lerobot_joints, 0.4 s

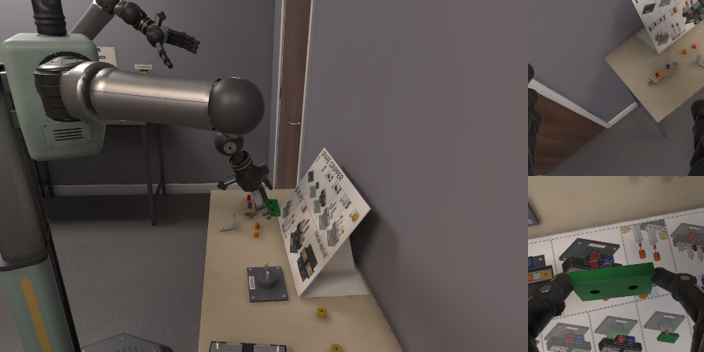R joints 94 52 -110 125 -67 -35 93, 520 -236 159, 47 -4 -88, 37 91 16, 65, tips 0 -45 145, 23 77 145, 0 37 146, -23 78 145. L joints -35 83 83 131 -70 27 165, 449 309 528, 61 -56 -56, -79 -48 -38, 126, tips 0 76 145, 23 -74 147, 0 -74 147, -23 -74 147. Torso joints 861. Camera 76 -1025 657, 44 80 -41, 88 -47 3
{"right_j1.pos": 93.7, "right_j2.pos": 51.9, "right_j3.pos": -110.0, "right_j4.pos": 124.9, "right_j5.pos": -66.8, "right_j6.pos": -35.3, "right_j7.pos": 93.0, "right_grip.pos": 51, "right_thumb_x.pos": 0.0, "right_thumb_y.pos": -45.2, "right_thumb_z.pos": 144.6, "right_index_x.pos": 23.0, "right_index_y.pos": 77.3, "right_index_z.pos": 144.8, "right_middle_x.pos": 0.0, "right_middle_y.pos": 37.1, "right_middle_z.pos": 146.2, "right_ring_x.pos": -23.0, "right_ring_y.pos": 77.7, "right_ring_z.pos": 145.4, "left_j1.pos": -35.4, "left_j2.pos": 83.3, "left_j3.pos": 83.4, "left_j4.pos": 130.7, "left_j5.pos": -70.5, "left_j6.pos": 27.2, "left_j7.pos": 164.6, "left_grip.pos": 100, "left_thumb_x.pos": 0.0, "left_thumb_y.pos": 75.8, "left_thumb_z.pos": 144.9, "left_index_x.pos": 23.0, "left_index_y.pos": -74.1, "left_index_z.pos": 146.5, "left_middle_x.pos": 0.0, "left_middle_y.pos": -74.1, "left_middle_z.pos": 146.5, "left_ring_x.pos": -23.0, "left_ring_y.pos": -74.1, "left_ring_z.pos": 146.5, "t1.pos": 860.6}

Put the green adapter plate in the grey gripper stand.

{"right_j1.pos": 89.9, "right_j2.pos": 69.3, "right_j3.pos": -115.0, "right_j4.pos": 130.0, "right_j5.pos": -55.5, "right_j6.pos": -41.3, "right_j7.pos": 73.9, "right_grip.pos": 40, "right_thumb_x.pos": 0.0, "right_thumb_y.pos": -1.2, "right_thumb_z.pos": 130.7, "right_index_x.pos": 23.0, "right_index_y.pos": 77.4, "right_index_z.pos": 144.7, "right_middle_x.pos": 0.0, "right_middle_y.pos": -19.9, "right_middle_z.pos": 117.2, "right_ring_x.pos": -23.0, "right_ring_y.pos": 77.5, "right_ring_z.pos": 145.5, "left_j1.pos": -35.5, "left_j2.pos": 83.3, "left_j3.pos": 83.3, "left_j4.pos": 130.8, "left_j5.pos": -70.4, "left_j6.pos": 27.0, "left_j7.pos": 164.6, "left_grip.pos": 100, "left_thumb_x.pos": 0.0, "left_thumb_y.pos": 75.8, "left_thumb_z.pos": 144.9, "left_index_x.pos": 23.0, "left_index_y.pos": -74.1, "left_index_z.pos": 146.5, "left_middle_x.pos": 0.0, "left_middle_y.pos": -74.1, "left_middle_z.pos": 146.5, "left_ring_x.pos": -23.0, "left_ring_y.pos": -74.1, "left_ring_z.pos": 146.5, "t1.pos": 862.1}
